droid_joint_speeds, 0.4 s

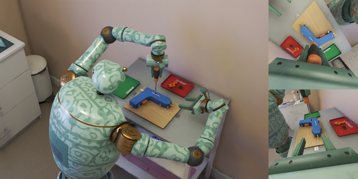R joints 83 46 -52 81 -80 105 -104, 566 -165 123, -24 88 -41, 96 27 -1, 56. L joints 140 11 -95 81 -99 118 82, 519 14 222, -1 0 -100, -78 63 1, 31. Torso joints 149. Base. Camera -444 -1041 1514, 43 56 -70, 79 -61 0

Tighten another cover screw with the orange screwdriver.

[0.00, 0.00, 0.00, 0.00, 0.00, 0.00, 0.00, 0.50, -0.11, 0.06, 0.10, 0.12, -0.12, 0.01, 2.03, 1.00, 0.000, 0.000, 0.000, 0.000]
